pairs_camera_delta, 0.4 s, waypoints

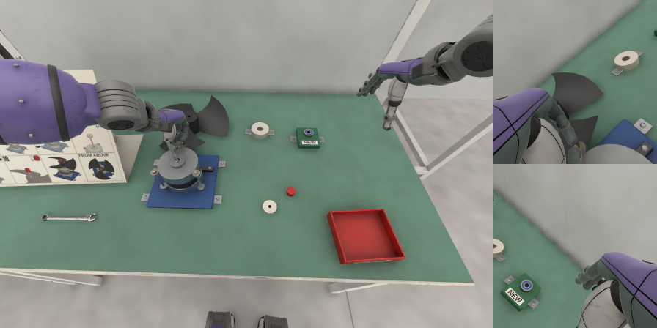R 301 -134 491, 0 57 82, -15 -81 56, 96, tips 15 -12 123, 21 106 124, 4 106 125, -13 107 122. L -179 -56 580, 4 63 77, -24 76 -60, 0, tips 17 -35 106, 19 -55 108, 6 -45 63, -10 -42 56. Base. Head 4 55. Camera 535, 0 -57 -82

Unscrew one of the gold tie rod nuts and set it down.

R: position x=+0 y=+0 z=+0 rotation rx=+0.2 ry=+0.6 rz=+0.0 thumb thumb_x=+0 thumb_y=+0 thumb_z=+0 index index_x=+0 index_y=+0 index_z=+0 middle middle_x=+0 middle_y=+0 middle_z=+0 ring ring_x=+0 ring_y=+0 ring_z=+0 | L: position x=-2 y=+3 z=-1 rotation rx=+0.3 ry=-25.8 rz=-35.7 thumb thumb_x=+0 thumb_y=-6 thumb_z=-3 index index_x=+1 index_y=+7 index_z=-4 middle middle_x=+0 middle_y=+0 middle_z=+0 ring ring_x=+0 ring_y=+0 ring_z=+1 | base forward=+0 left=+0 turn_left=+0.0 | head pan=+0.5 tilt=-0.2
